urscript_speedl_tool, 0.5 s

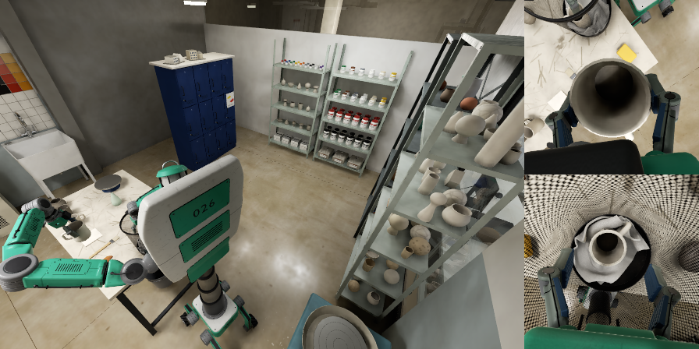R -803 1212 918, -16 98 11, 55 0 83, 87. L -969 963 702, 27 95 15, 48 0 -88, 78. Base. Camera 1397, 2 62 79, 100 -3 0

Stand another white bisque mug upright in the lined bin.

speedl(in_tool([-0.022, 0.026, -0.132, 0.01, -0.50, 0.00]), a=5) # right
rq_move(63) # right
speedl(in_tool([0.000, 0.000, 0.000, 0.00, 0.00, 0.00]), a=5) # left
rq_move(104) # left
set_base([0.000, 0.000, 0.000])
